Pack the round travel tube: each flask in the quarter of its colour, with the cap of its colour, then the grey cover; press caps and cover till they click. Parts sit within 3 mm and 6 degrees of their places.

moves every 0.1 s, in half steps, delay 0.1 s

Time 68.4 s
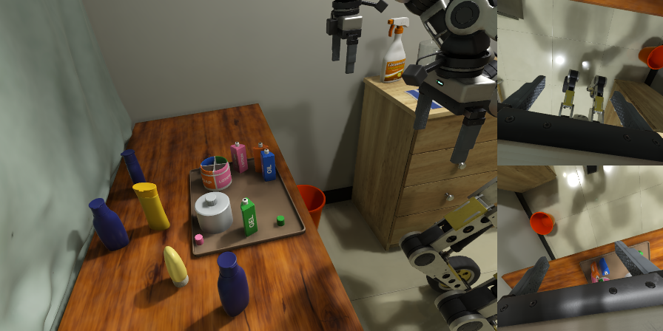C534 R559569459500600500507500400110e620534491 L579579368500600500493500600110e624536312

hold
E490507
E468522
E444538
E433546
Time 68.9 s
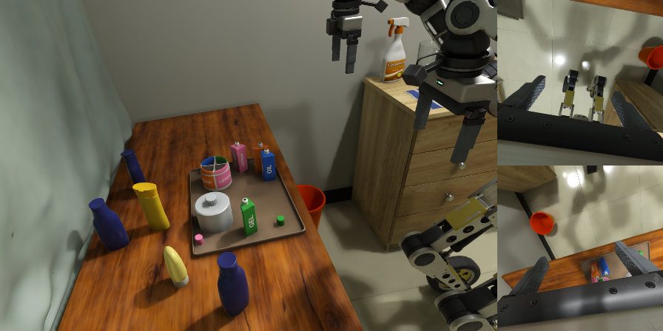C534 R559569459500600500507500400110e620534491 L579579368500600500493500600110e624536312

E445538
hold
hold
hold
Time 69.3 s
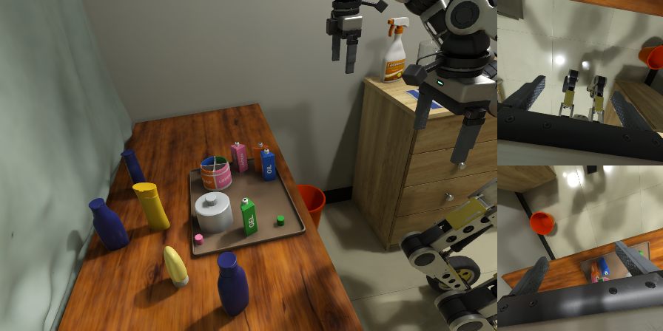C534 R559569459500600500507500400110e620534491 L579579368500600500493500600110e624536312

hold
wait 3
B503500501
B512500504
B524500507
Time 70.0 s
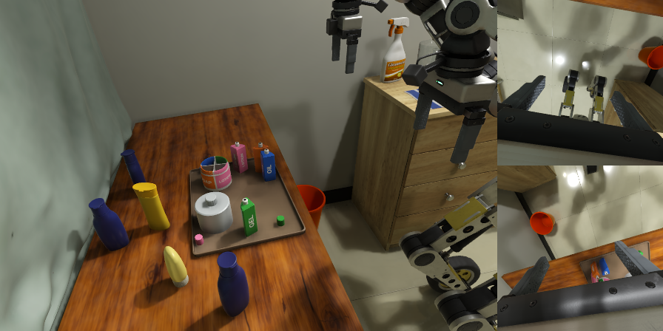C534 R558569459500600500507500400110e618534490 L579579367500600500493500600110e623536312

B536500511
B546501514
B554501517
B560501518
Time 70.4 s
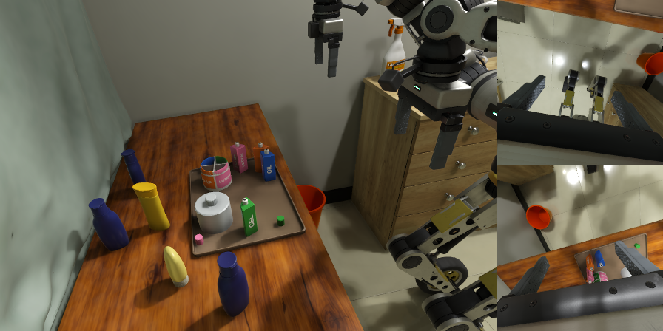C534 R540569453500600500510500401110e596534487 L564579363500600500490500599110e608536308

B564501520
B567501520
R499500498 B566501521
B564501520
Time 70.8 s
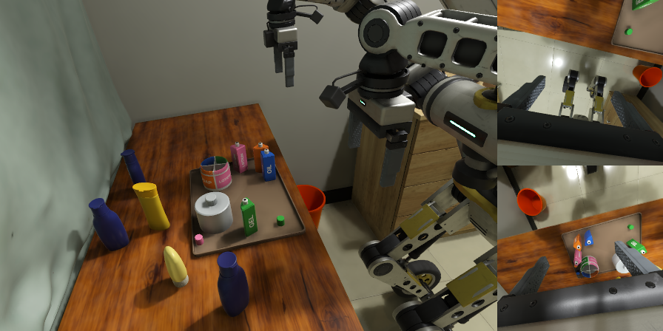C534 R509569442500600500516500401110e563534479 L539579353500600500484500599110e586536302

B559501518
B552501516
B543501513
B533501510
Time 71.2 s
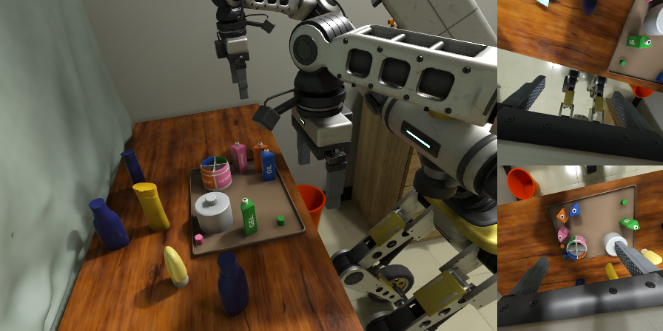C534 R483569431500600500521500402110e537534471 L517579344500600500479500598110e568536296

B521500507
B510500504
hold
hold
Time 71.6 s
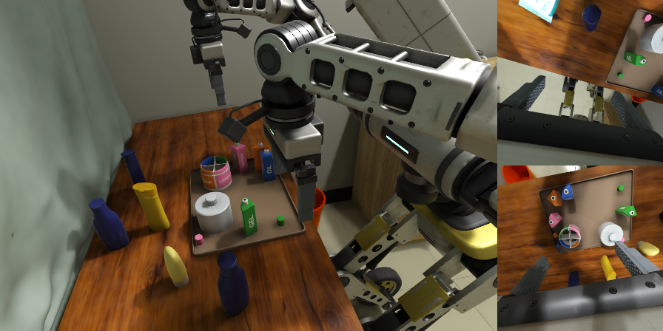C534 R474569427500600500523500403110e530534469 L510579341500600500477500597110e564536294

hold
hold
hold
R505522478500498500500e489512505
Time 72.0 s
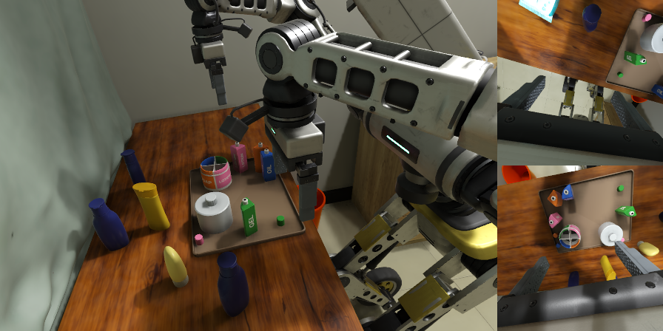C534 R475569427500600500523500403110e530534469 L510579341500600500477500597110e564536294

R512546456500494500460e477522506
R517566436500492500460e475520498
R519574427500492500460e478512485
R522580422500490500470e477508473
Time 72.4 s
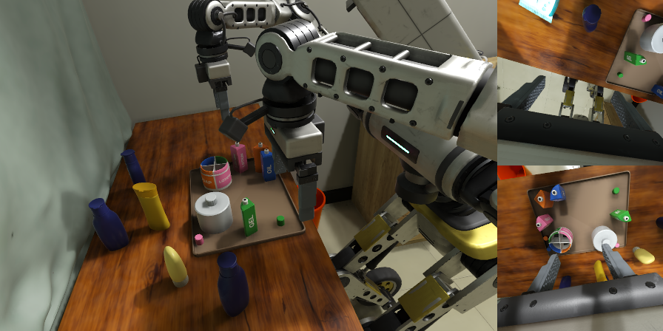C534 R478582415500600500528500404055e525538468 L510579341500600500477500597110e564536294

R521580420500490500500e475508467
R519580421498490500500e473510459
R520580423498490500500e472512453
R520580425500490500500e472514447
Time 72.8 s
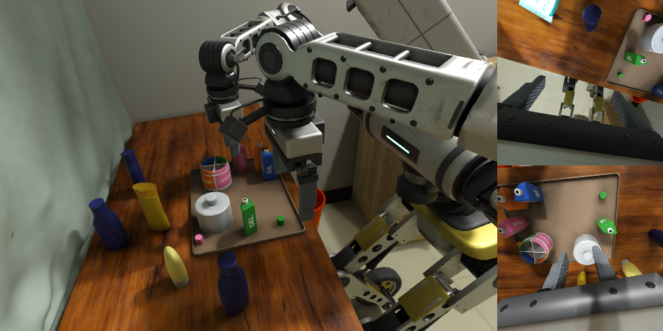C534 R482599398500600500535500406040e520540460 L510579341500600500477500597110e564537294

R520576425500492500500e472514445
R517564436498494500500e477514450
R513548453498494500500
R506526476
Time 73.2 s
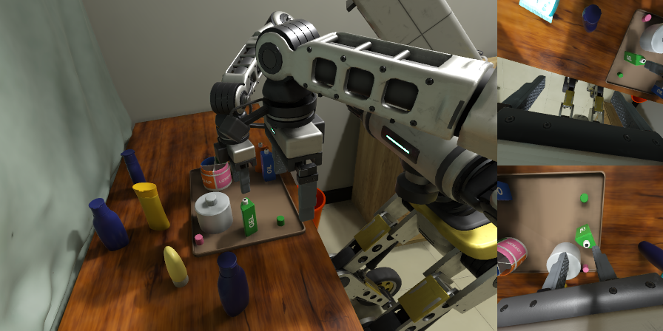C534 R486613385500600500540500408040e515543449 L510579341500600500477500597110e564536294

hold
hold
hold
hold
R500516500
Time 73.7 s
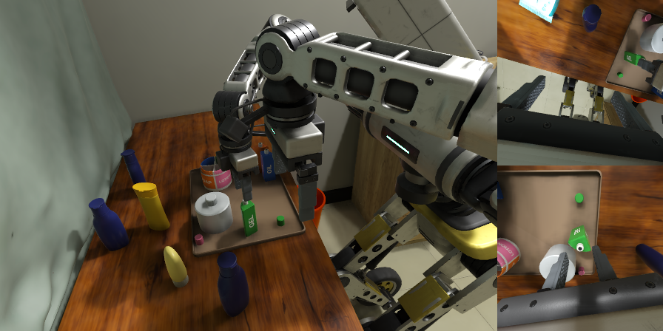C534 R486614384500600500540500408040e514543448 L510579341500600500477500597110e564536294

R500532500
R500538500
R500530500
R500518500
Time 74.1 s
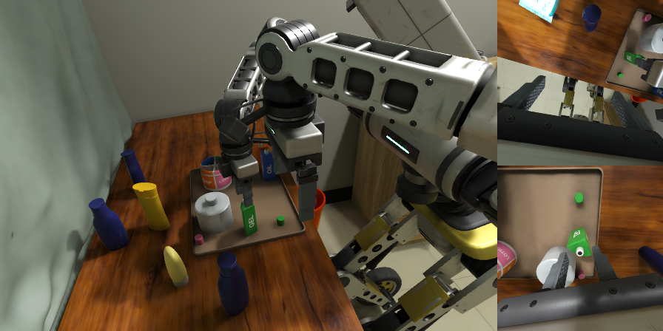C534 R486620384500600500540500408040e512546448 L510579341500600500477500597110e564536294

hold
hold
R500500500500500498468
hold
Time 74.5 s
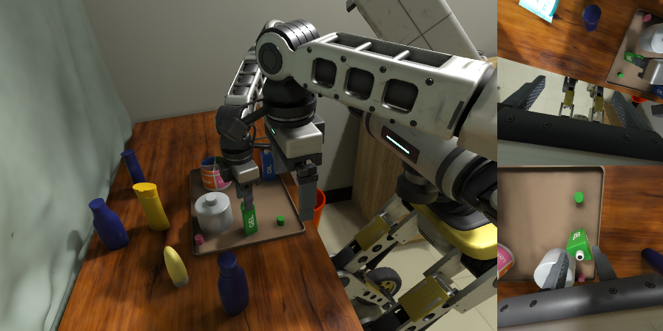C534 R486621384500600500540500408040e512546448 L510579341500600500477500597110e564536294

hold
hold
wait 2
R500464502500516500490
R499426504500536500500e527464501
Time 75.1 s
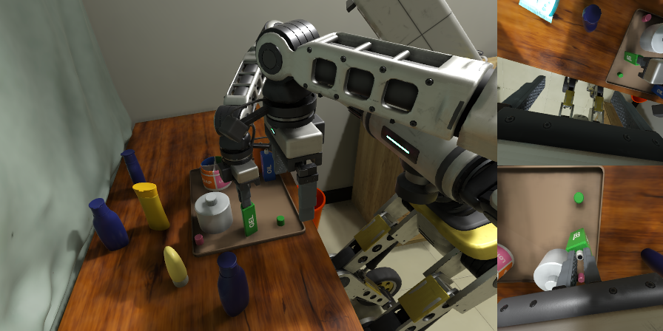C534 R486621384501600500539500408012e513545448 L510579341500600500477500597110e564536294

R494406516500562502500e539452507
R488410534502586500500e534464520
R478430559500598500500e521484544
R469456582500600500500e510506565
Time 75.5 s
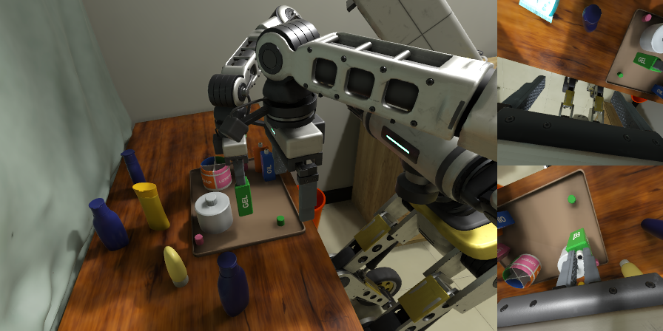C534 R484602389500600500489500401012e519538453 L510579341500600500477500597110e564536294

R462482602500596500500e503522580
R458498614500594500500e499538587
R457506618500594500500e501544584
R457506618500594500500e507544577
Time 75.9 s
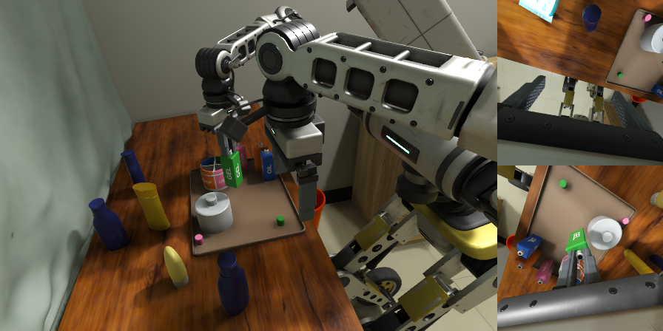C534 R476598411500600499427499432012e520545471 L510579341500600500477500597110e564536294

R457506618502592500500e512538565
R458506614502588500500e512534555
R465504598502576501500e509530543
R473504575500558502500e509520529
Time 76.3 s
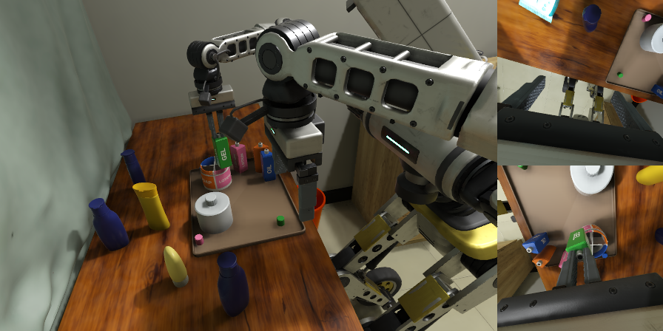C534 R467600436500600499400500492012e522553483 L510579341500600500477500597110e564536294

R485502539500532500500
R495500512500512500500
hold
hold
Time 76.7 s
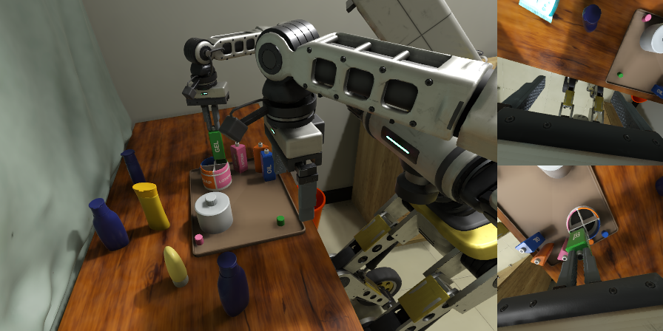C534 R464600443500600500401500513012e523554485 L510579341500600500477500597110e564537294

R500520500
R500542500
R500560500e491532515
R500564500e489536515
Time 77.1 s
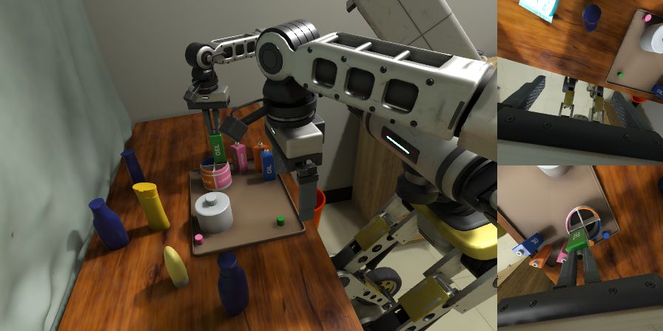C534 R464606443500600500401500513012e522557487 L510579341500600500477500597110e564536294

R500562500
R500556500500500502500
R500538500
R500522500500500500512
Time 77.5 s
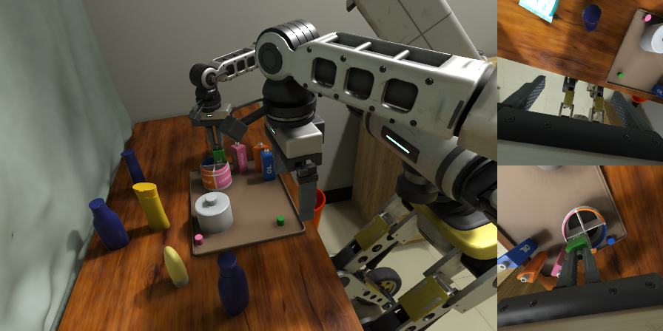C534 R464619443499600500401499513012e521562489 L510579341500600500477500597110e564536294

hold
hold
hold
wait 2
R513480503
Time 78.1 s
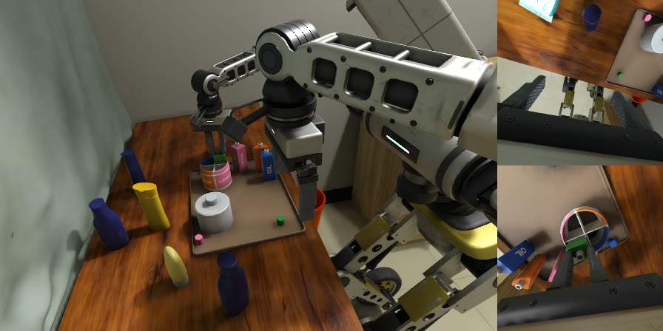C534 R464620443499600500401499513024e521563489 L510579341500600500477500597110e564536294

R532462504500498500516
R564466509
R591482516
R604492519500498498500
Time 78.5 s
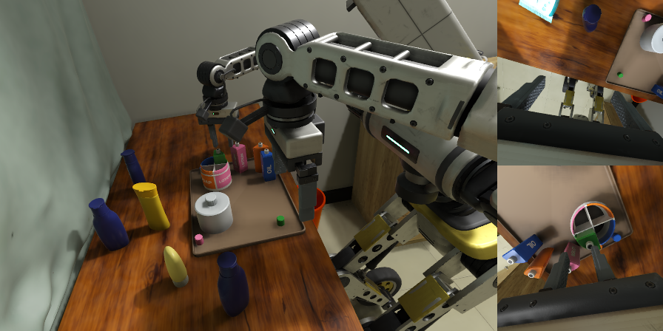C534 R474615444499600500401499512040e528563496 L510579341500600500477500597110e564536294

R603496517e556526550
R588500515
R566500510
R537500507501500498500
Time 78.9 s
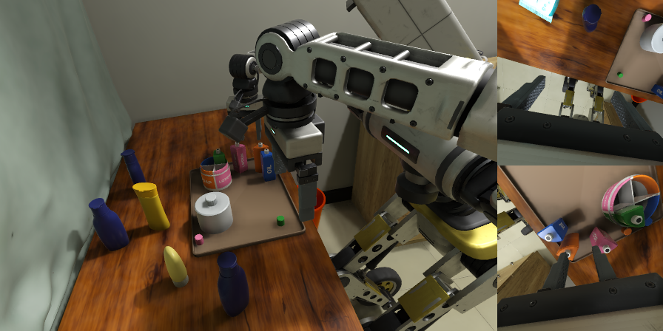C534 R494614448499600500401499511040e539569505 L510579341500600500477500597110e564536294

hold
R502500500
hold
R500504500
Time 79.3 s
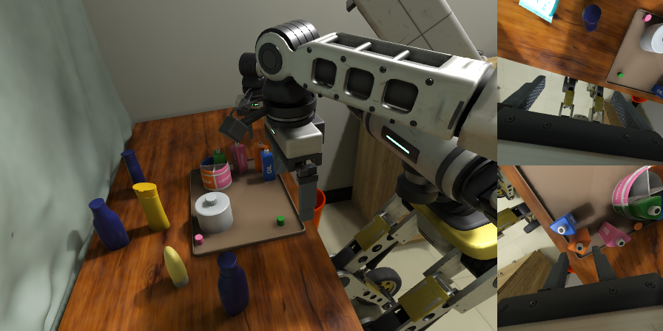C534 R497614449500600500401500511040e539570506 L510579341500600500477500597110e564536294

R500518500
R500532500
R500534500
R500530500
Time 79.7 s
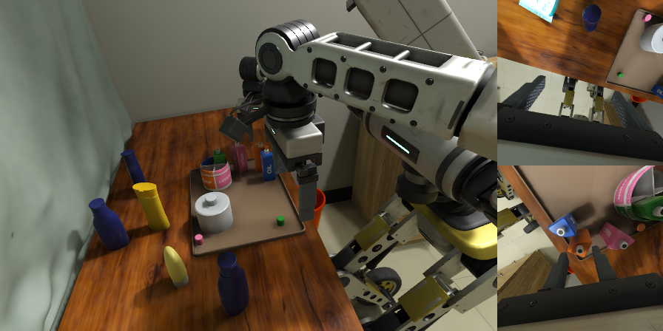C534 R497618449500600500401500511040e539572506 L510579341500600500477500597110e564536294

R500518500
hold
hold
R500500500500500500468
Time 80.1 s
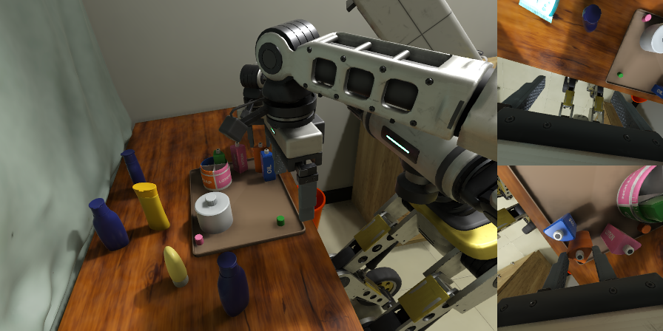C534 R497621449500600500401500511040e539573507 L510579341500600500477500597110e564536294

hold
hold
hold
hold
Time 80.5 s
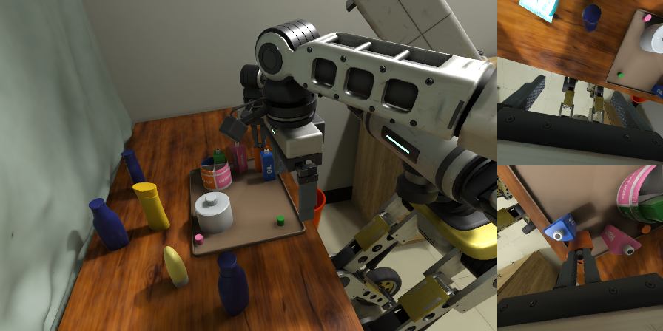C534 R497621449500600500401500511012e539573507 L510579341500600500477500597110e564536294

hold
R500462500
R500420500
R498390499
R491382496500504498500
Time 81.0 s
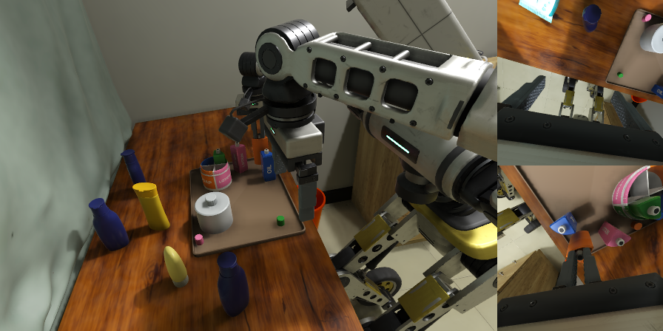C534 R497607449500600500401500511012e538568505 L510579341500600500477500597110e564536294

R454404483500524498500e473434457
R414436468500546500500e455428435
R388464458502560501500e443436419
R380478456502564501500e438450408
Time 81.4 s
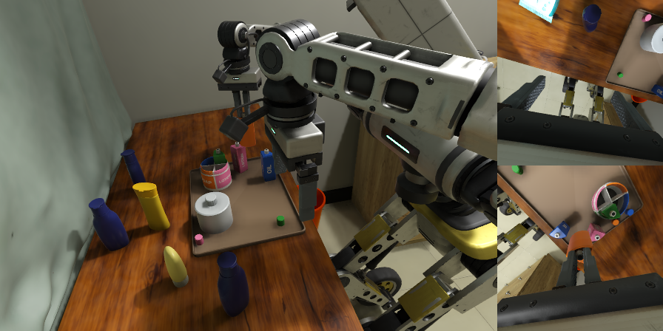C534 R481591443501600500408501538012e530554492 L510579341500600500477500597110e564536294

R377482454500566502500e435462399
R382490457500564502500e437478396
R414516468500546502500
R448542482500528502500
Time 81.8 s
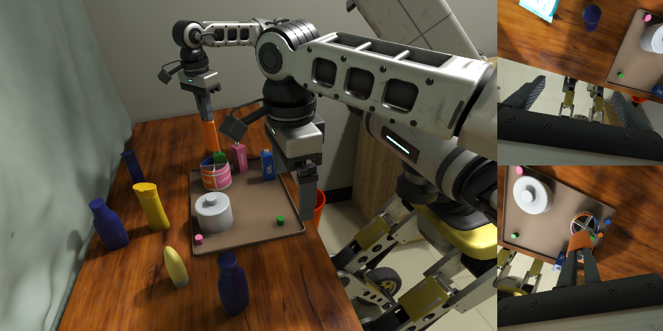C534 R459590434501600500432501573012e517549472 L510579341500600500477500597110e564536294

R476536496
hold
R500502500
hold
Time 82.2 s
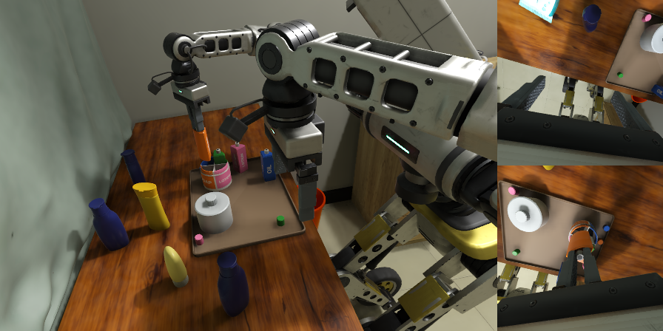C534 R456594433500600500436500577012e515551471 L510579341500600500477500597110e564536294

hold
hold
R500520500
R500542500
R500554502
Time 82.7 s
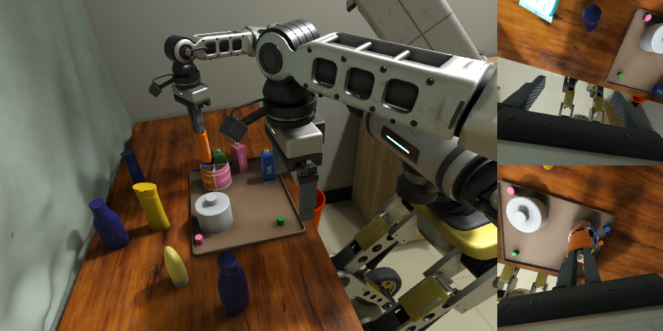C534 R456599433501600500436500577012e515553472 L510579341500600500477500597110e564536294

R500554500
R500560500
R500566500
R500564502
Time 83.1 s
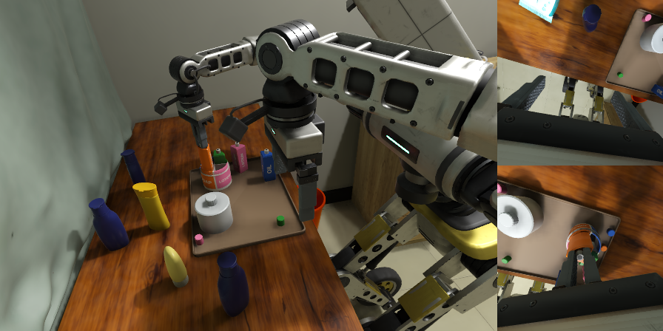C534 R456611433500600500436500577012e514557475 L510579341500600500477500597110e564536294

R500556500e495514503
R500538500
R500520500502500500512
hold
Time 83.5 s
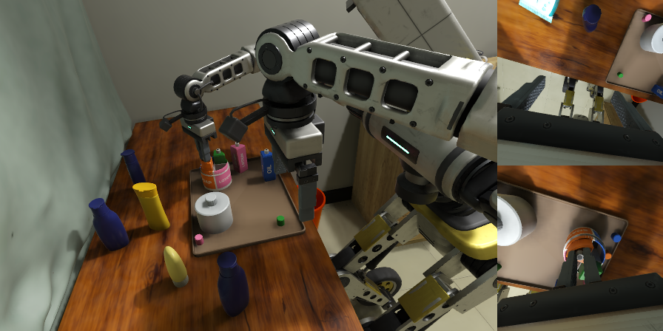C534 R456620433501600501436500577023e513560476 L510579341500600500477500597110e564537294

R500502500500500500500
hold
hold
hold
R523486517500494500500e516506531
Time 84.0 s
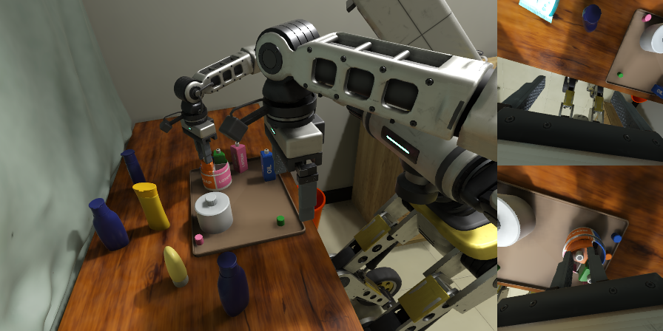C534 R456620433501600501436500577024e513560476 L510579341500600500477500597110e564536294

R547472540500486500516e536510561
R574470564499478502500
R589478575498472500500
R583486568500474498500
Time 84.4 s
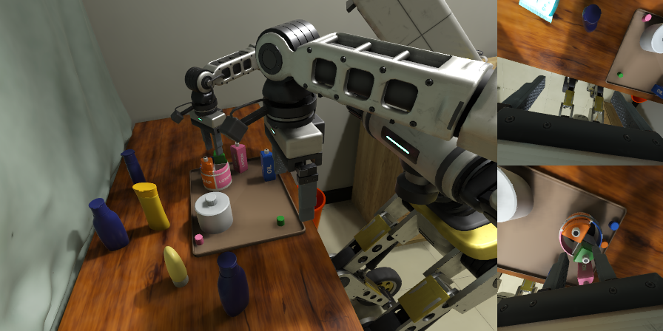C534 R467616443499600500427499568040e524563493 L510579341500600500477500597110e564537294

R565490554500480498500
R536494530
R513498509500496500500
hold
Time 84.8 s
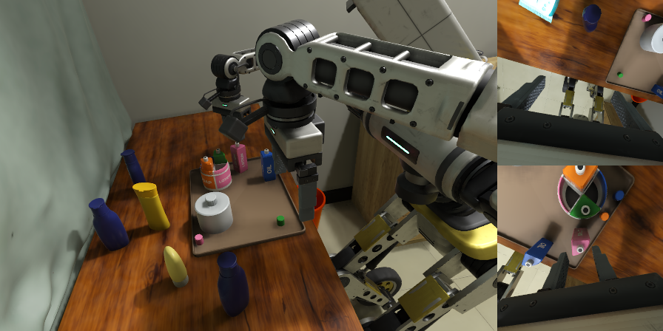C534 R479614453499600500419500559040e532567501 L510579341500600500477500597110e564537294

hold
R499516502
R499534502
R500538500
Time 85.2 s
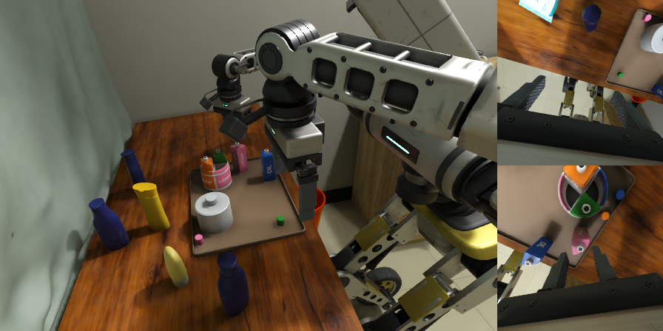C534 R478616453500600500419500559040e532569501 L510579341500600500477500597110e564537294

R500530500
R500516500
R500506500
hold
